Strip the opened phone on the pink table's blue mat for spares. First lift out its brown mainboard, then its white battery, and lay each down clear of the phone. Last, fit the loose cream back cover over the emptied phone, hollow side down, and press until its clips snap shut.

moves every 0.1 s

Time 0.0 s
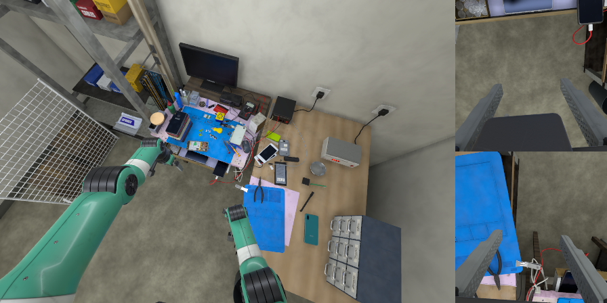C570 R508723251500600500406500534080e520619209 L434705307500600500594500466080e435599266

hold
B501501506
B505504520
B509508538
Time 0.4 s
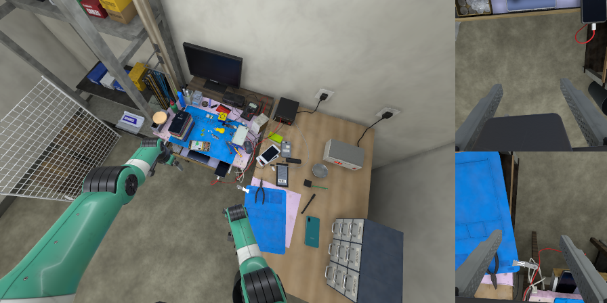C570 R509723251500600500406500534080e520619208 L434705307500600500594500466080e436599266

B513511554
B514513564
B515513566
B513511559
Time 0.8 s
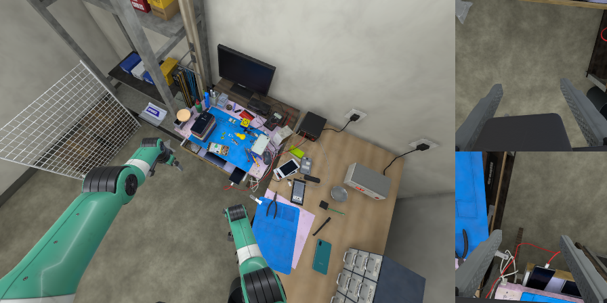C570 R508723251500600500406500534080e520619207 L434705307500600500594500466080e437599266

B510508544
B505505524
B503503513
B505502519
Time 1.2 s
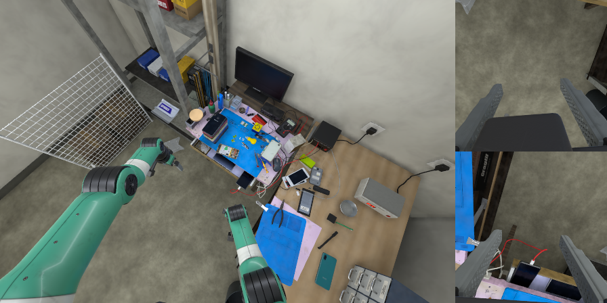C570 R509723251500600500406500534080e520619209 L434705307500600500594500466080e435599266

B510504538
B515507555
B518509565
B518509566
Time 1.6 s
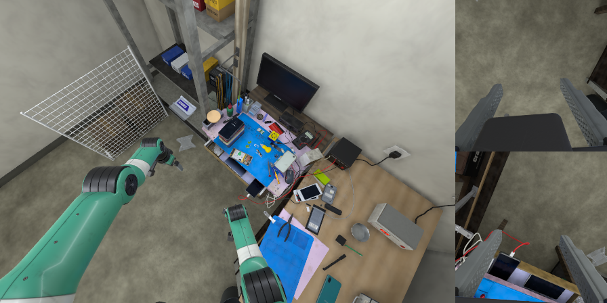C570 R508723251500600500406500534080e520619207 L434705307500600500594500466080e437599266

B516508559
B512506544
B506503525
B503501514
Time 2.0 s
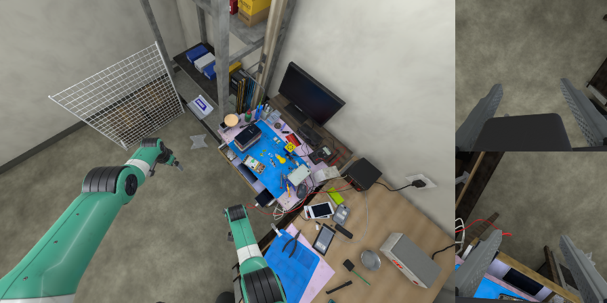C570 R508723251500600500406500534080e520619209 L434704307500600500594500466080e435599266

B505501519
B511502537
B516503554
B519503564
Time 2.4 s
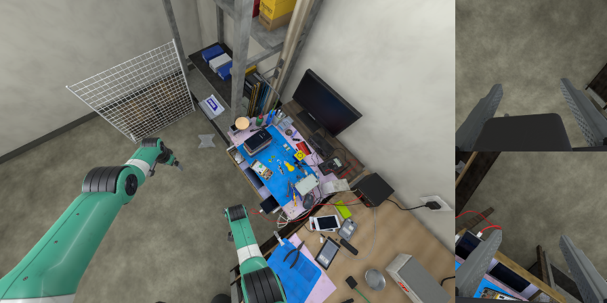C570 R508723251500600500406500534080e520619207 L434705307500600500594500466080e437599266

B519504566
B517504560
B513503546
B508501527
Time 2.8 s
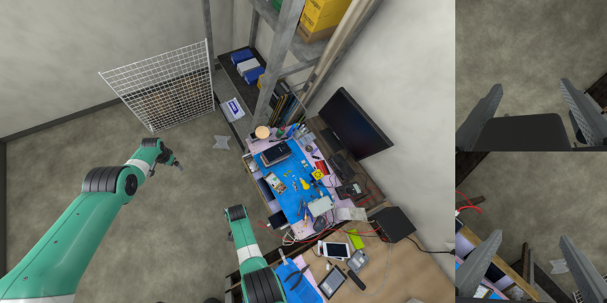C570 R508723251500600500406500534080e520619208 L434705307500600500594500466080e436599266

hold
hold
hold
hold
hold
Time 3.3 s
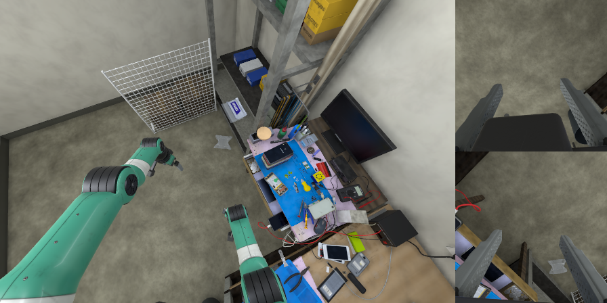C570 R508723251500600500406500534080e520619209 L434705307500600500594500466080e435599266

R507496518506497498496 L507499505502502501500
R515492536513494497500 L514499510504504502500
R522485555520490495500 L523497516506506503500
R526480562523489493500 L528497519507507503500
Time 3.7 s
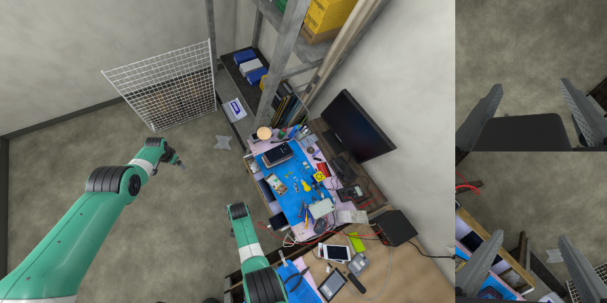C570 R512721260502599511404499529076e521619209 L438704310498600503593503463080e438599266

R529474567525487491500 L532496520508507503500
R531469571526487489500 L537495521509508503500
R534461573527485487500 L542493520510509503500e524515485
R535454574528485485500 L546491520511510503500e525515484
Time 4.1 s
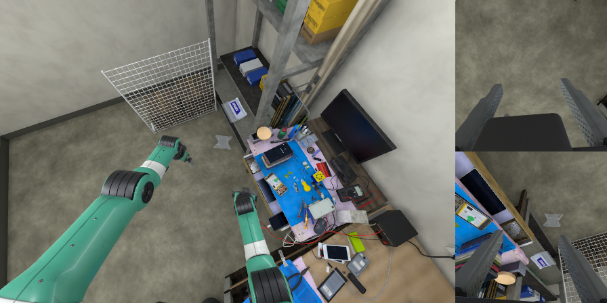C570 R522712282509592538401503515076e524619209 L449702316496599513589510455080e445602263

R537445572529483482500 L550490518512510502500
R537438571530483479500 L555488517513510502500
R536429568530482476500 L560485515514511501500
R535423564530481474500 L564483512514511500500
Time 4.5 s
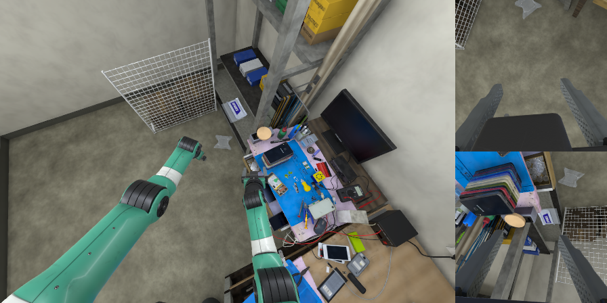C570 R534693305516572567402522500076e527619210 L466699322495596527583519447080e454606257

R533417558530481471500 L567481508514511499500
R530413552529480469500 L570479504515511498500
R526410545528480466500 L573477500515512497500
R521408538527480463500 L574475495515512496500
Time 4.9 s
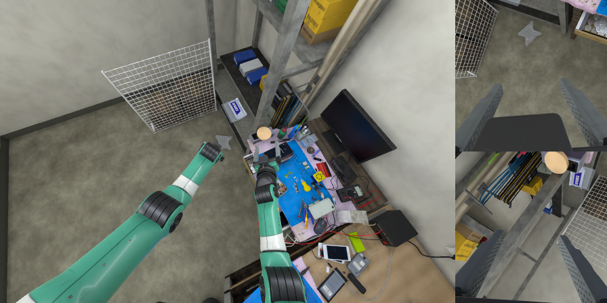C570 R544666323517541589416554492076e531618211 L488692324501591543576527441080e462609250

R516410530526481460500 L575472490515512495500
R510412523525481458500 L575470484515512494500
R504418515522482456500 L574469478514512493500
R499424509520482454500 L572468474514512492500
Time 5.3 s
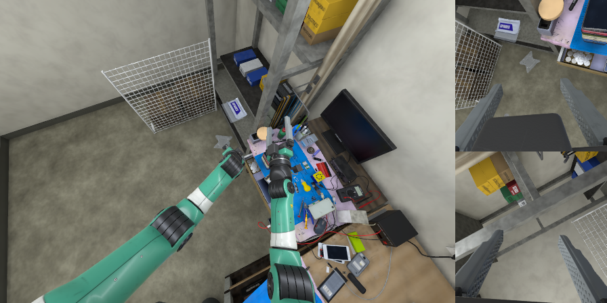C570 R548638332508509599450587497076e535617212 L513683319512582556569533436080e468613241

R495434503518482453500 L569467470513511491500
R491444499516482453500 L566466466512511490500
R489456495514482452500 L563465462511511489500
R487467493511483452500 L558466460511511489500
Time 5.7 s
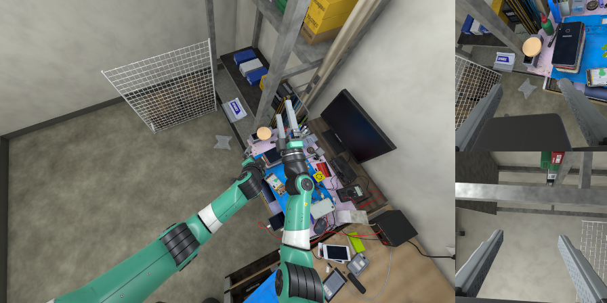C570 R546618333488491599501600509076e540616212 L534672309527571564565536433080e471616232

R488480491509484452500 L553466458510511489500
R489491490506484453500 L548467457509510490500
R493502488504484454500 L543468457508509490500
R497510487502484454500 L539470458507509490500
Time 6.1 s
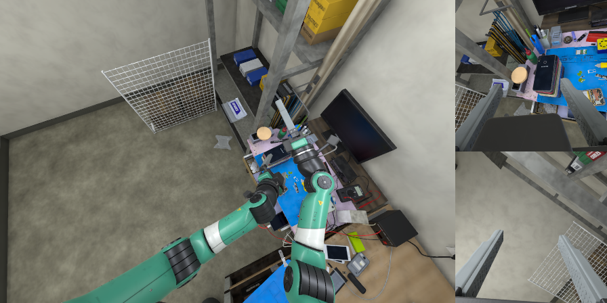C570 R542614330466496594549584522076e545615213 L551661295542560567561536429080e472619223

R502519485499484456500 L534471459506508490500
R507524483497485457500 L529473461505508491500
R512530481494485460500 L525475464504507492500
R517533479493485462500 L521479468503506493500
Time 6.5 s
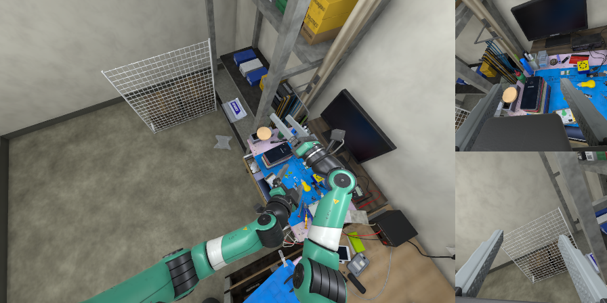C570 R543621324454518587579552532076e549613215 L561651282554551567559534426080e471620218

R522535477491485464500 L514486478502504495500
R526535475489486466500
R529534473488487469500 L502497497
R531532471487488472500
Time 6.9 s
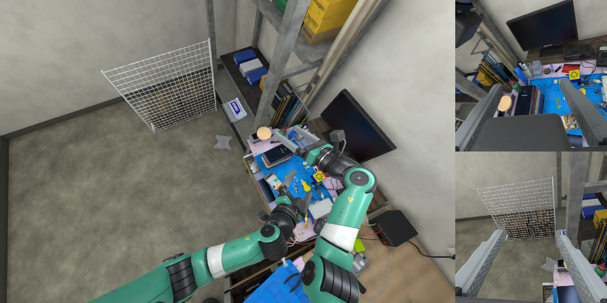C570 R551632317453545576588523541076e554610216 L564648276558548566558533425080e471621216

R533530469486488474500
R534527468485489476500
R534524468485489479500 L500500500
R532521467484490481500
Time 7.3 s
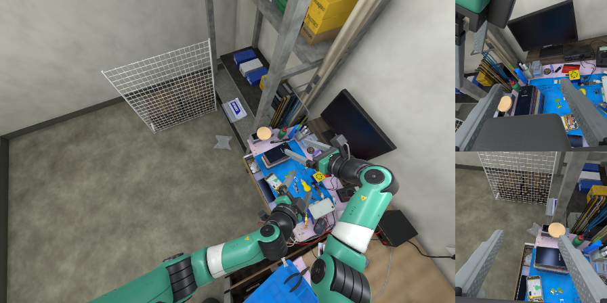C570 R562641306460568561586506550076e558607217 L564648277559548566557533425080e471621216

R531518468485491484500
R529515468485492486500
R528512469486493488500
R525509471487494489500
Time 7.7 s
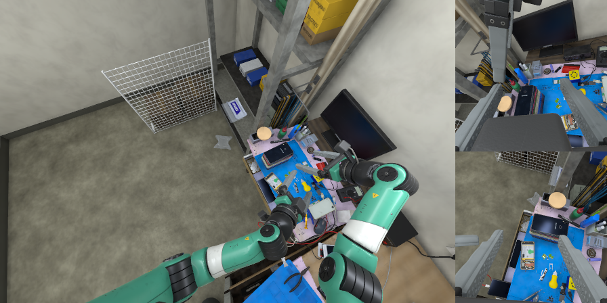C570 R572646296467583545581500558076e561605218 L564648276559548566557533425080e471621216

R517506480
R509503489495498496500
hold
hold
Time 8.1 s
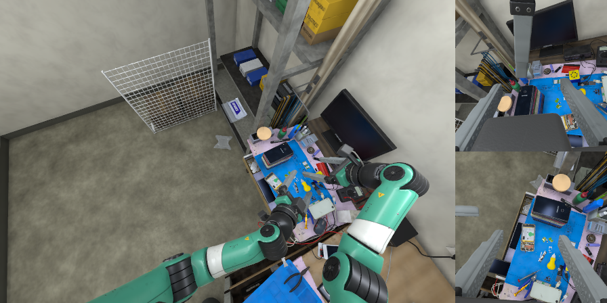C570 R576648291471588538579500561076e562604218 L564648276559548566557533425080e471621216

hold
hold
R499502500 L500502500
R499505500e500505500 L500505500e499505500
R499510500e500510500 L500509500e499510500
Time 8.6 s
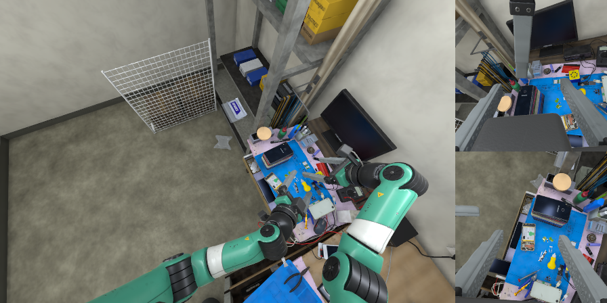C570 R576648291471588537579500561076e562603218 L564648276559548566557533425080e471621216

R500514500e500515501 L500514500e499516500
R500518500e500519501 L500518500e500520500
R500522501e500522501 L500523500e500523500
R500527500e500525500 L500527500e499526500
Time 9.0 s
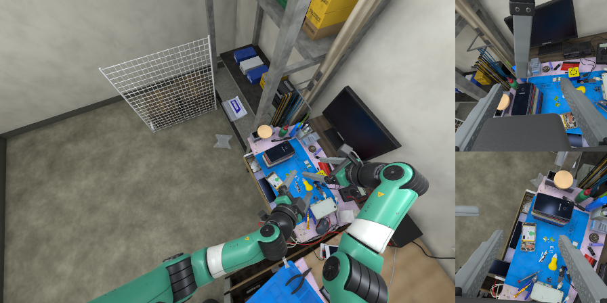C570 R576648291471588537579500561076e562603218 L564648276559548566557533425080e471620216

R500531500e500527500 L500531500e499527500
R500533500e500528499 L500533500e499528500
R500532500e500528499 L500532500e499528500
R500529500e500528500 L500529500e499528500
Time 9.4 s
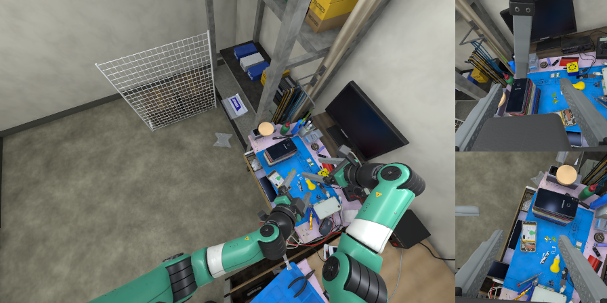C570 R576650291471588537579500561076e562603218 L564650277559548566557533425080e471620216

R500527500e500528500 L500527500e500528500
R500527500e500528500 L500527500e500528500
R500528500e500528500 L500528500e500528500
R500528500e500528500 L500528500e500528500
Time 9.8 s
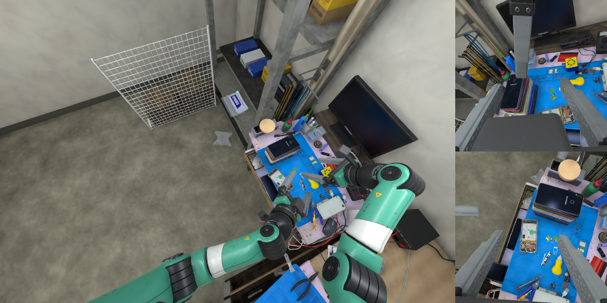C570 R576650291471588537579500561076e562603218 L564649277559548566557533425080e471620216

R500529500e500528500 L500529500e500528500
R500528500e500528500 L500528500e500528500
R500529500e500528500 L500529500e500528500
R500527500e500528500 L500527500e500528500
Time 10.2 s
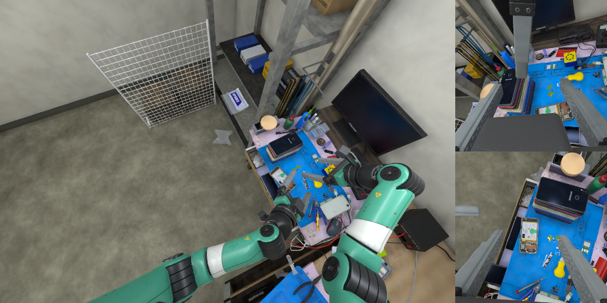C570 R576650291471588537579500561076e562603218 L564650277559548566557533425080e471620216

R500527500e500528500 L500527500e500528500
R500528500e500528500 L500528500e500528500
R500528500e500528500 L500528500e500528500
R500528500e500527500 L500528500e500528500
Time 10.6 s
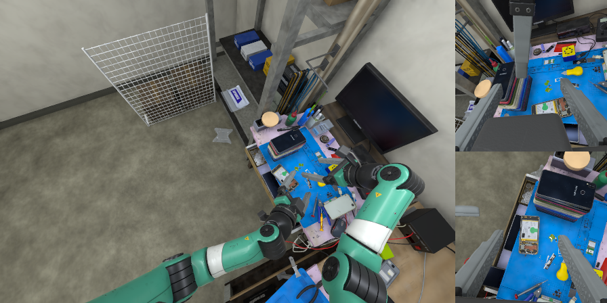C570 R576650291471588537579500561076e562603218 L564650277559548566557533425080e471620216

R500526500e500527500 L500527500e500528500
R500528500e500527500 L500528500e500528500
R500527500e500527500 L500528500e500528500
R500528500e500527500 L500527500e500528500
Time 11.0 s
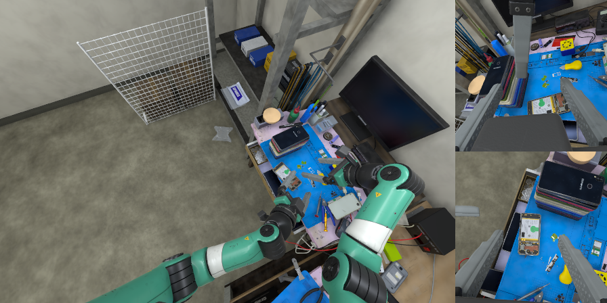C570 R576650291471588537579500561076e562603218 L564650277559548566557533425080e471620216

R500526500e500527500 L500526500e500528500
R500527500e500527500 L500527500e500528500
R500527500e500527500 L500527500e500528500
R500528500e500527500 L500528500e500528500
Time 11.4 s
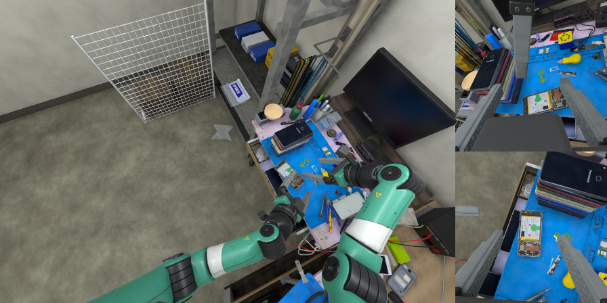C570 R576650291471588537579500561076e562603218 L564649277559548566557533425080e471620216

R500528500e500528500 L500528500e500528500
R500528500e500528500 L500528500e500528500
R500528500e500528500 L500528500e500528500
R500527500e500527500 L500527500e500528500
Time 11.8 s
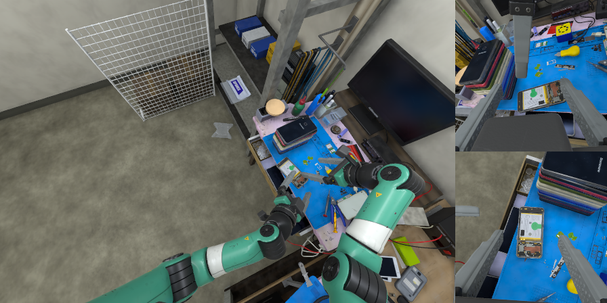C570 R576650291471588537579500561076e562603218 L564650277559548566557533425080e471620216

R500527500e500527500 L500527500e500528500
R500527500e500527500 L500527500e500528500
R500528500e500528500 L500528500e500528500
R500528500e500528500 L500528500e500528500
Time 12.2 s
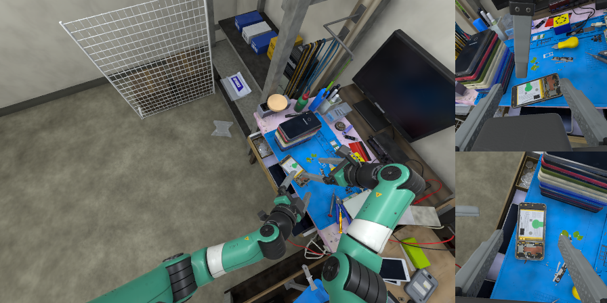C570 R576650291471588537579500561076e562603218 L564649277559548566557533425080e471620216

R500528500e500528500 L500528500e500528500
R500527500e500527500 L500527500e500528500
R500525500e500527500 L500525500e500528500
R500522500e501526501 L500522500e500528500
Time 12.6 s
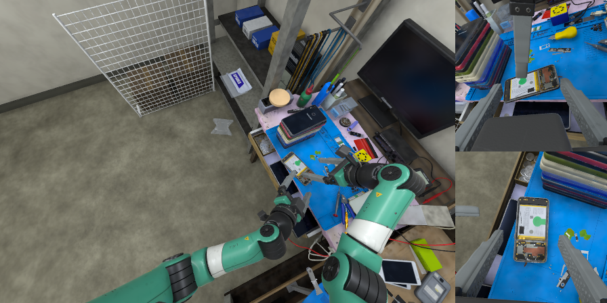C570 R576649291471588537579500561076e562603218 L564649277559548566557533425080e471620216

R500518500e501523501 L500518500e500524500
R500514500e500516501 L500513500e500518500
R500509500e500509500 L501508500e500510500
hold
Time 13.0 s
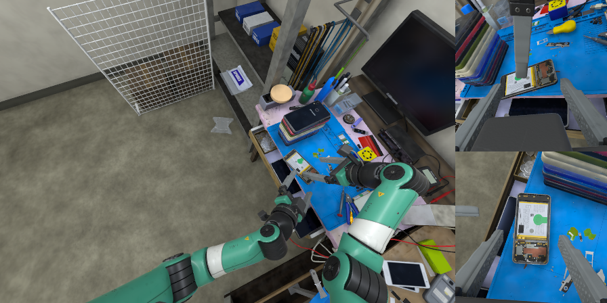C570 R576648291471588537579500561076e562603218 L564647276559548566557533425080e471621216

L500502500
hold
hold
R497522505504499504460 L510508507497498503500
R495541510508498507460 L520516514495496506500
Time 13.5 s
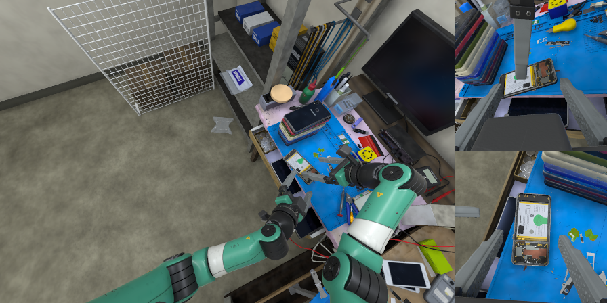C570 R575651291469587539579500561075e562604218 L566649277557549565558532425080e472620216

R496542509508498507460 L528521520492494509500
R499525506506499504464 L529521521492494510500
L520515515493495508500
hold
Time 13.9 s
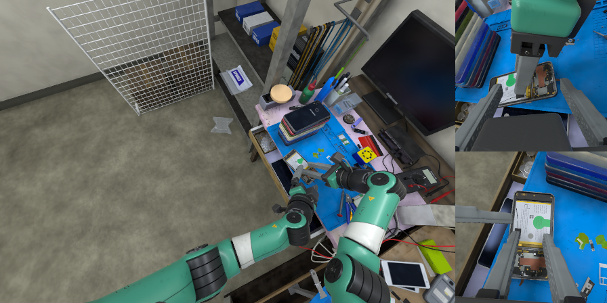C570 R575659293465583544578500563032e563604217 L574655284548559565559532426080e487608222

L503503502
hold
hold
hold
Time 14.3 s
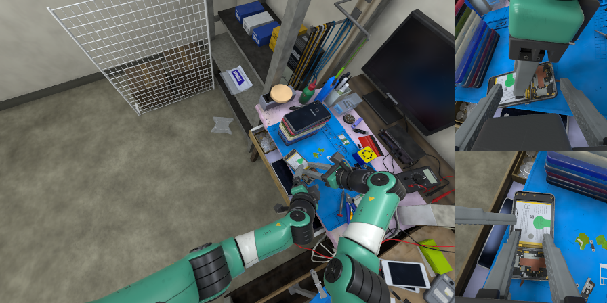C570 R575659293465583544578500562032e563604217 L574655284547560564559532426080e490605223

hold
hold
R500504500 L503505504
R500508500 L506509507
R500510500 L506509507
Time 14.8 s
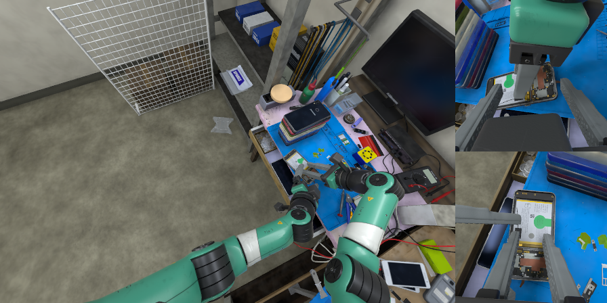C570 R575661293465583544578500562032e563604217 L575657285547560564559532426080e491603224

R500508501
R500507500
R500506500
hold
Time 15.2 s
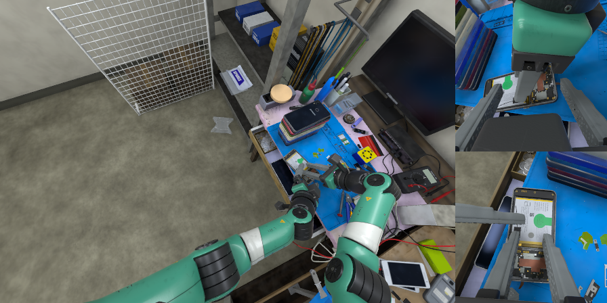C570 R575662294465582544578500563031e563604217 L576658286547560564559532426080e493600225

hold
hold
R501501499 L500503501
R501499498 L499506502
R503499495 L498506503
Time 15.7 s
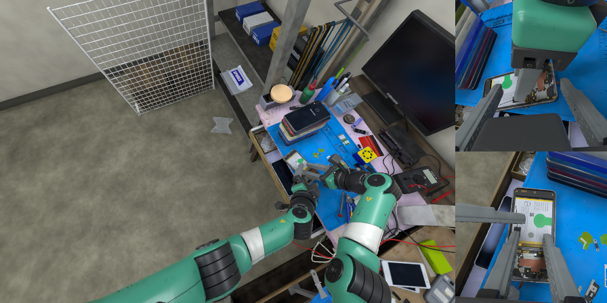C570 R575662293465583544578500563032e563604217 L576659286547561564559532426080e494599225

R505500493 L498504503
R505502494 L498501502
R503504497 L498500502
R501504499
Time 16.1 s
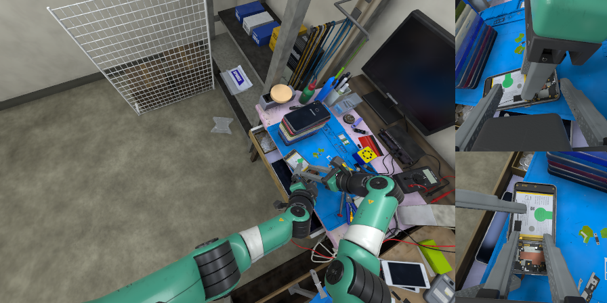C570 R576663292465583544578500562032e564605216 L575659287547561564559532426080e494599226

hold
hold
R501502499
hold
R501502498
R502501498
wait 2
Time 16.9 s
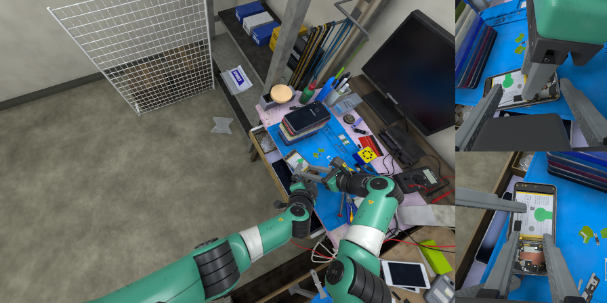C570 R576663291465582544578500563032e564605216 L575659287547561564559532426080e494599226

R501500498
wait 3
R501500499
hold
hold
R500499500 L500500500
R499497501 L501499499
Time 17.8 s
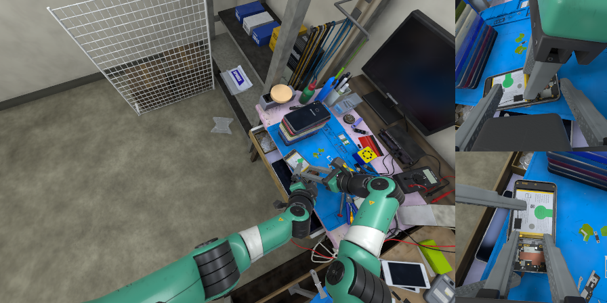C570 R577663291465583544578500562032e564605216 L575659287547561564559532426080e494599226

R499495501 L500496499
R499493501499500499500 L499493500
R501493499497501498500 L494493505
R502494497495501496536 L490496509
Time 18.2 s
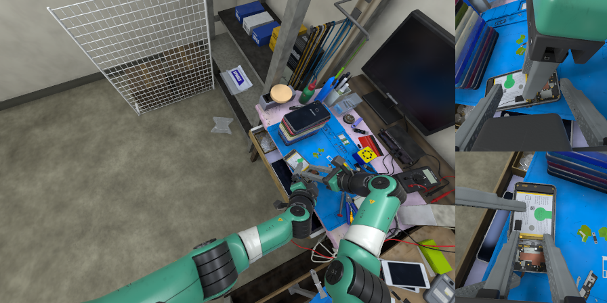C570 R576661291466583543578500562032e563605216 L575658287547561564559532426080e492601226

R504496496494500495500 L491500510
R504499495494500495500 L494502506
R503500496495500496500 L498503502
R502500498
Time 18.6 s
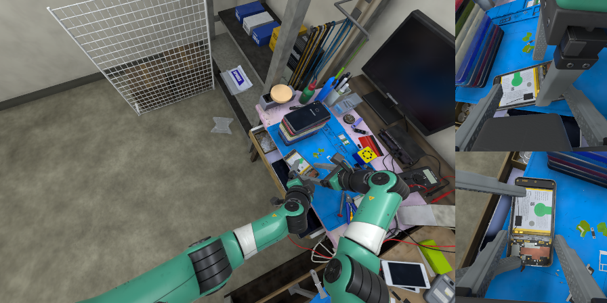C570 R578660290470588538579500562068e563604217 L573658289547561564559532426080e490604226

L500501500
hold
hold
hold
R501502498 L500501500
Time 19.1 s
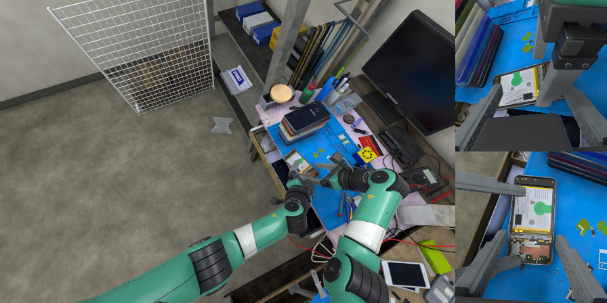C570 R578660290471588537579500562068e563604217 L573658289547561564559532426080e490603226

R502503497 L500502499
R502505497 L501503499
R501506499
R500505500 L500502500
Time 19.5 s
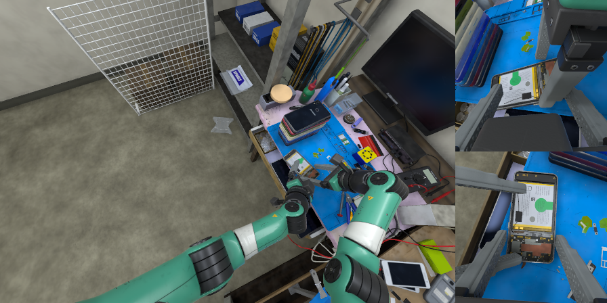C570 R578662289471588537579500562068e563604217 L573659289547560564559532426080e490603226

R500504500
R500502500
hold
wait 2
R500501500500500500494
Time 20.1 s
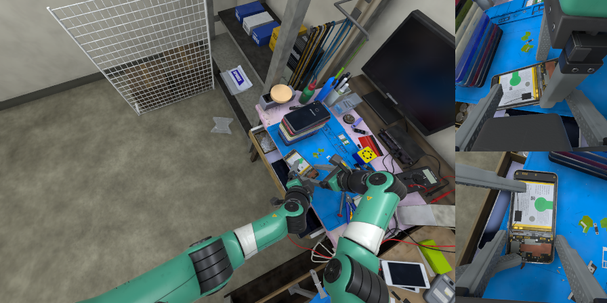C570 R578662289471588537579500562068e563604217 L573659289547560564559532426080e490603226

hold
R500501500500500500494
hold
R499501499500500500494
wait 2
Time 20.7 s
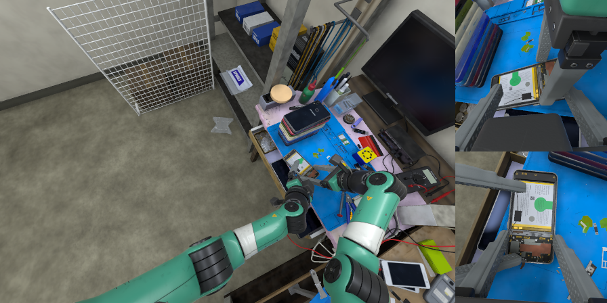C570 R578662289471588537579500562061e563604217 L573659289547560564559532426080e490603226

hold
L498499499
L497496496501501500500
L493489487503502497500
L489481476506503494500
